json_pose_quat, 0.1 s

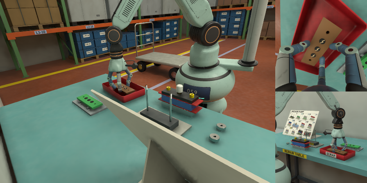R 321 -300 33, -1 0 -100, 94 -35 -1, 55, tips 0 -42 147, 26 19 145, -26 19 145. Base. Camera 898 211 357, -74 -52 -42, -55 83 -7
{"arm": {"position": [0.321, -0.300, 0.033], "rotation": [0.002, -0.820, -0.572, 0.003], "gripper": 0.055, "thumb": [0.000, -0.042, 0.147], "index": [0.026, 0.019, 0.145], "middle": [-0.026, 0.019, 0.145]}, "base": [0.000, 0.000, 0.000]}

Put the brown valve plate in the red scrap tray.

{"arm": {"position": [0.321, -0.300, 0.022], "rotation": [0.001, -0.820, -0.572, 0.003], "gripper": 0.040, "thumb": [0.000, -0.030, 0.144], "index": [0.022, 0.012, 0.143], "middle": [-0.023, 0.013, 0.143]}}
